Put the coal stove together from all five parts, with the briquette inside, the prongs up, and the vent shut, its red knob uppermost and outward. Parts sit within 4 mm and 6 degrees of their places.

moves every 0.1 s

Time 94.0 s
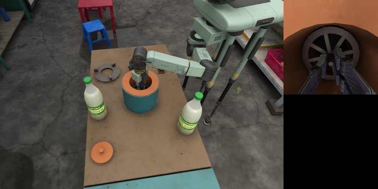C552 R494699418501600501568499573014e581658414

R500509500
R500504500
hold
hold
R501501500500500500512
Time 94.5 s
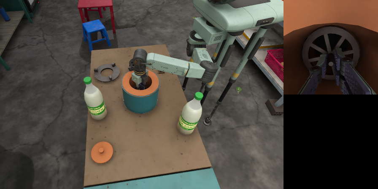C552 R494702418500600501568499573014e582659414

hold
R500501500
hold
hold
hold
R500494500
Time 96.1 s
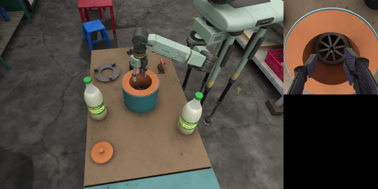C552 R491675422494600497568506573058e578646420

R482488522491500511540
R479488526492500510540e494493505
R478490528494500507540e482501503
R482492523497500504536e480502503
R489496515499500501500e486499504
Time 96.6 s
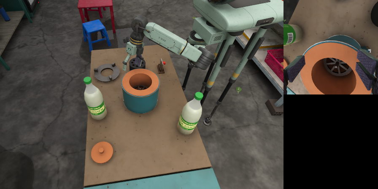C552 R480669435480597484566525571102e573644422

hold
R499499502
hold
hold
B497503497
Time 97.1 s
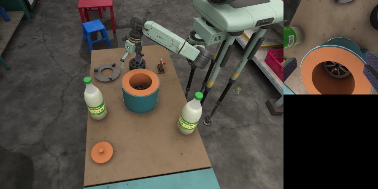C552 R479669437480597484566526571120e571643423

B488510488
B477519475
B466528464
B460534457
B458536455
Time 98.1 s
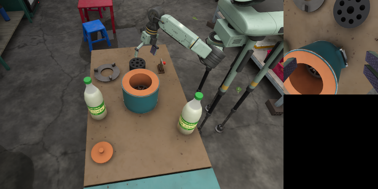C552 R500668457477596488579526556120e587643425

hold
hold
hold
R500500500
hold
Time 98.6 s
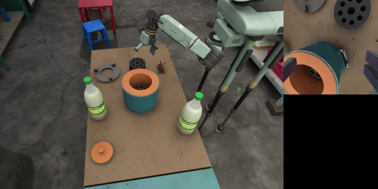C552 R498669458477597488579526556120e586643425

hold
hold
R498505504
R496511508
R493521516501501501500
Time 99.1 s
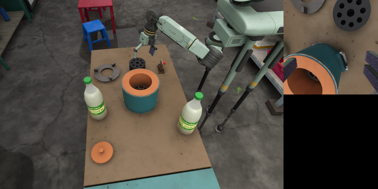C552 R497672460477597488579526556120e585644425

R491530522502501502500
R489536527504502500500
R488540530505502498500
R489538529505502492500
R491534526505501487500
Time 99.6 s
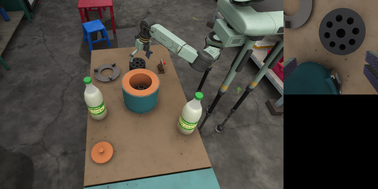C552 R492691475483599496582516555120e576652426

R491532524504501485500
R492530522503501487500
R494522517502501492500
R496513511501500496500
R499506505500500499500
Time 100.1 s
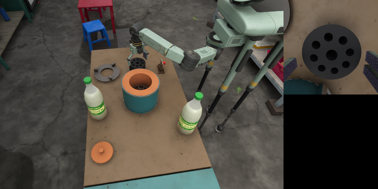C552 R488703484501600500584499554120e562658434

R500502501
hold
hold
R499502501
R499505501
R499508502
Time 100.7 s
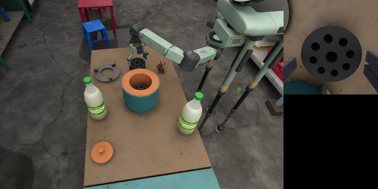C552 R488705484500600500584500554120e562659434

R499509502
R499508502
R500506502
R500503501
hold
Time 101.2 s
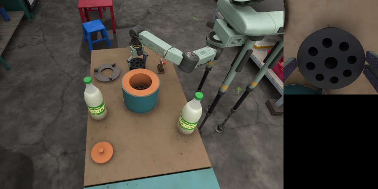C552 R488708485500600500584500554120e561660434

R500500500
hold
R500500500500500500460
R500500500500500500460
R500500500500500500460
R500500500500500500460
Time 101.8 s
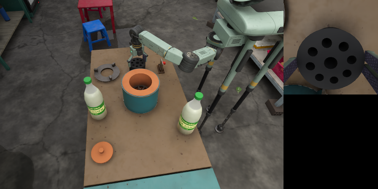C552 R488708485500600500584500554116e561660434

R500500500500500500490
R500500500500500500490
R500500500500500500490
hold
hold
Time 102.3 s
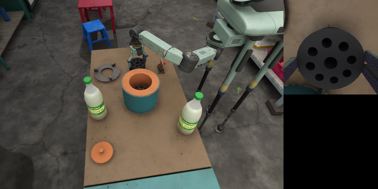C552 R488708485500600500584500554116e561660434

hold
R500496500
R500491500
R500484498
R501478497500500501500
R502470493498500503500
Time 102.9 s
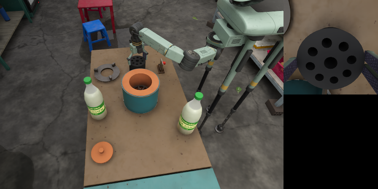C552 R488701484499600500584501554116e562658434

R503462490496500506500
R504453488494500510500
R505449486492500512500
R505447484492500513500
R504447483492500512500e517483498
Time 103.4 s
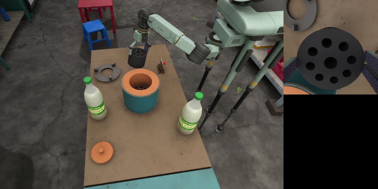C552 R490676476479597487582524553116e571644433

R504449480494500508500e509493498
R505455477497500504500
R505462472
R505471468
R505481460500499500500
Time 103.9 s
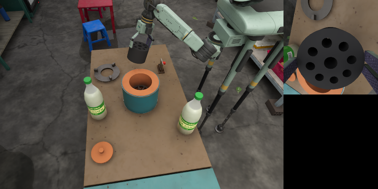C552 R493656462474595484580530551116e577640432

R506489454501500499500
R507495448502500497500
R508500446502500496500
R507504448502499496500e512504491
R507505451502499496500e510503493
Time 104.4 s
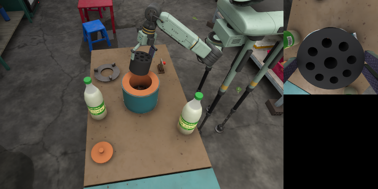C552 R496656434480597488582523553116e584642427

R506505458501500497500e507504494
R504504468e505504495
R503503479500500500500e504504496
R502501488e502502498
R501499494e501500500
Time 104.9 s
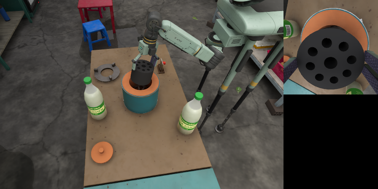C552 R498658421482598489582521553116e587644424

Re500499501
hold
hold
R498502500501500498500
R496508499503500495500
R494518497505500493500
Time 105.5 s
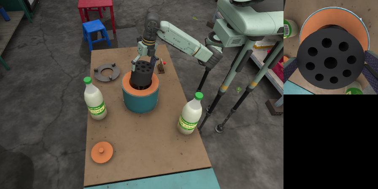C552 R497660420486599491583517553116e584645425

R493525495506500491500
R493526495505500491500
R495525497504500493500
R497522499502500496500
R499520499
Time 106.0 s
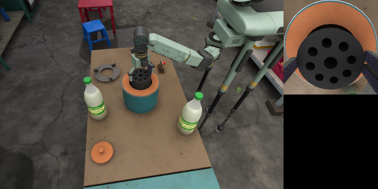C552 R494673418499600500584501554116e576651426

R500518500500500500500
R501518500
R501515500
R500511500
R500504500
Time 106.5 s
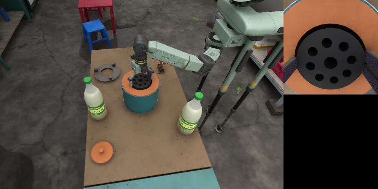C552 R494683418500600500584500554116e578656423

R501500500
hold
hold
R500500500500500500510
hold
hold
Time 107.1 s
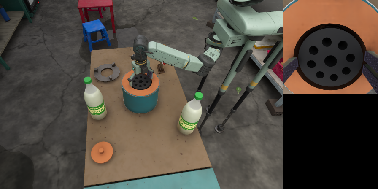C552 R494684418500600500584500554119e578656423

hold
hold
hold
R500496500500500500460
R499491502500500500460
R494487510499499501460
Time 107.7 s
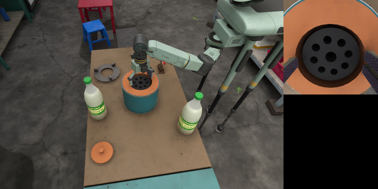C552 R494681419500600500584500554114e577656423

R488486519499498503460
R481484529497496508460
R476482536495494512460
R472482541494494516460
R471486541496494517460
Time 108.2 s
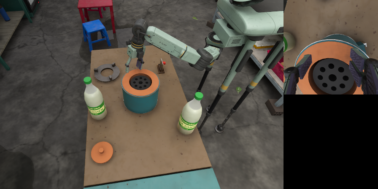C552 R482672437481598491577520561070e575651427

R471495541498494516467
R470505542501493514500
R471517542503493510500
R472526542505493505500
R473531541506493503500
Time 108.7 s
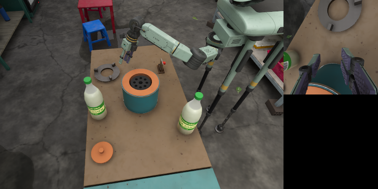C552 R467679459465593491563531571042e568652432

R475531540508493502500
R475531540510493500500
R475530540513494499500
R475531542515495498500
R476530541515496496500
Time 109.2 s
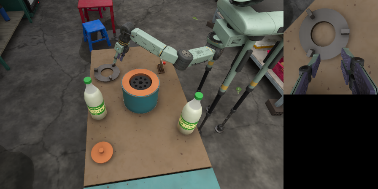C552 R453696481467594508555512583042e554662440

R477528539513497496500
R479524534509497497500
R484518526505497498500
R490511517
R496505507
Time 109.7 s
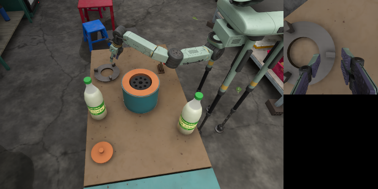C552 R444706495471594517551500586042e544670452

hold
hold
hold
hold
R498504500
R497510501501501500500
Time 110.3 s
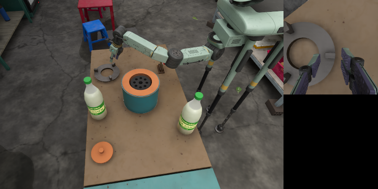C552 R444706495471594517551500586042e544670452

R495518502501502500500
R494523503500503500500
R494523503
R494520504
R495515503
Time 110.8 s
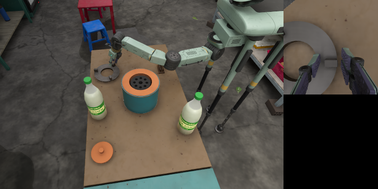C552 R441717497472594519554500584042e542676454

R497511502
R498506501
hold
hold
hold
R500500500500501500460
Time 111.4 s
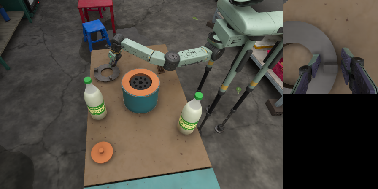C552 R440720498471594518554500584042e541677455

hold
R500500500
hold
hold
hold
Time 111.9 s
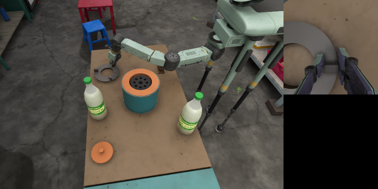C552 R440720498472594519555500584027e541677455

hold
hold
hold
hold
R500496500
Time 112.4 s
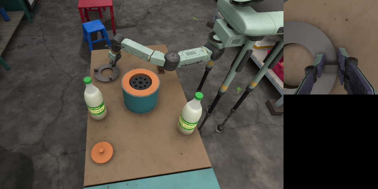C552 R440720498472594519555500584026e541677455

R500492500
R500484500
R500478500
R500479500498500502500
R500485500
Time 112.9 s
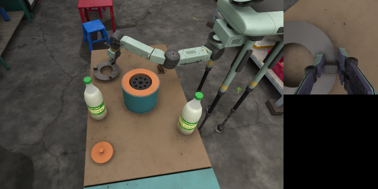C552 R440714497473594521554497584027e541675456

R501488500
hold
R501494499497500502500
hold
R500496499497500502500
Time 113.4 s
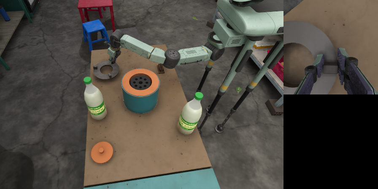C552 R440713497472594520554498584027e541674456

R501495499497500502500
R502492499
R503488497497499502500
R505480493497497502500
R508473489497496502500
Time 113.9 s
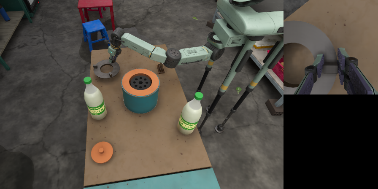C552 R441709496471594519553499585027e542671455

R511464485497495501500
R514457483497493501500
R516453481497491501500
R517451479497490501500
R518450478497490501500e512478493
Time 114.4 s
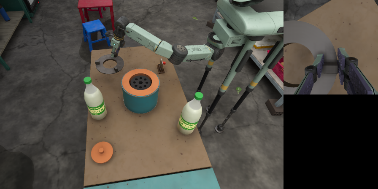C552 R449686486469594512538500593027e548660450

R519452478497489501500e513479493
R521456476497489501500e515477492
R523462474497489501500e517478490
R524471471497490501500e521483485
R526481470498491500500e522488481
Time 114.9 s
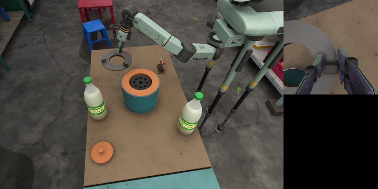C552 R459669474467594505520501598027e556651444

R530490464498490500500e527492474
R533495461497489500500e532495471
R535500458497489499500e534496472
R534502460497490499500e533499475
R533504461497491499500e532501477
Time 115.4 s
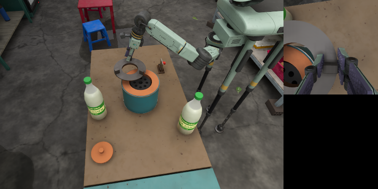C552 R476668454467594499500501600027e574650429

R530504464497492499500e530501480
R526502468497493499500e526500485
R520501476497496499500e519500490
R514500485497498499500e512499495
R509498491e507497498
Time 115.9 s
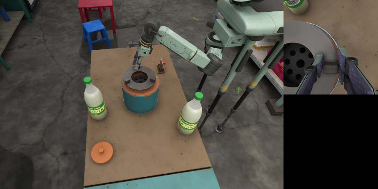C552 R489671439468594495489501599027e587652420

R505497496498499499500e502496501
Re500496502
R500497500497500499500
R500496500
hold
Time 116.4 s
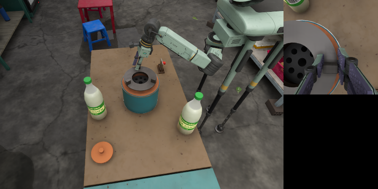C552 R489671438468595495489501599027e587652420

R502496500497500499500
hold
R501498500
R501501500497500500500
R501504500
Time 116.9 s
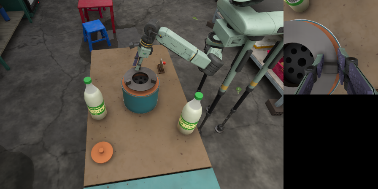C552 R489672438469595495489502599027e587653420

R501506500498500500500
R502507501498500500500
R502506500
R501505500
R501504500
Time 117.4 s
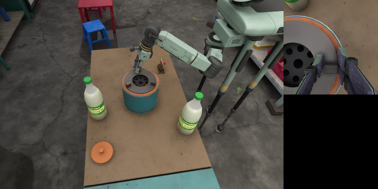C552 R489677438468595495489501599027e588655418

R501502500
hold
hold
hold
R501500500501500501512
hold
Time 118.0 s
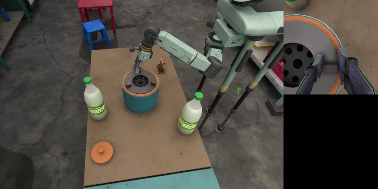C552 R489678438469595495489502599027e588656418

hold
hold
hold
hold
hold
hold
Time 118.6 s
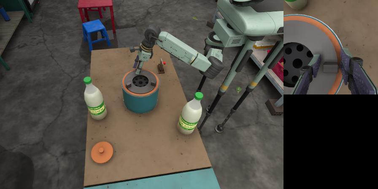C552 R489678438468595495489501599039e589656418

R502493500
R505485501500500500504
R510476501
R515469502499500500500
R523464502
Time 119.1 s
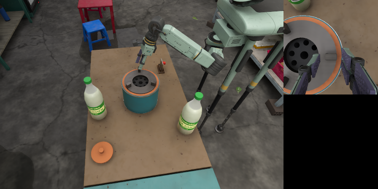C552 R495666438468595494489502599043e591651419

R527465502
R523473500501500500500
R515484500
R507493500
hold
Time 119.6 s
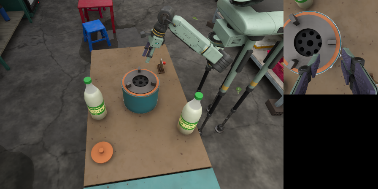C552 R503656439468595495489501599043e597646419

hold
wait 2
B501502500
B501506500
B501510500
B501512500
